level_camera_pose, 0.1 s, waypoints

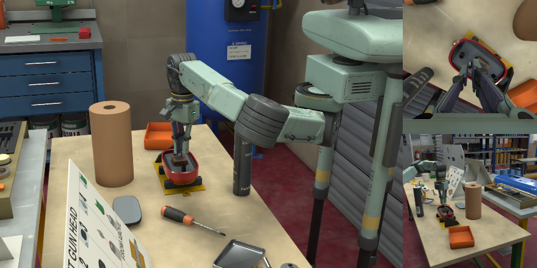R -50 566 1224, 0 100 0, -77 -1 64, 7. Base. Camera 690, 0 39 92, 100 -1 0
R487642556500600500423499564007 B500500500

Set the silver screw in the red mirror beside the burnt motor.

R489642551500600500430500571005
